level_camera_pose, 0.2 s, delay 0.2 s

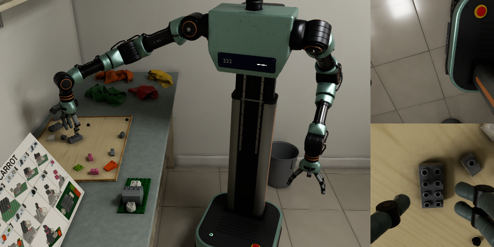R -530 807 1418, -2 100 2, -72 -3 70, 47, tips 0 -32 145, 12 31 146, -12 31 147. L 530 1042 1276, 0 100 0, -92 0 38, 126, tips 0 75 145, 12 -74 147, -12 -74 147. Base. Camera 1681, -1 49 87, 100 2 0
R367702605498600502428497570047t500500500i500500500m500500500 L632761569500600500408500538126t500500500i500500500m500500500 B500500500

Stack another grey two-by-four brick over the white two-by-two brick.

R367709605498600502429497570047i500499500 L633761569500600500408500538126
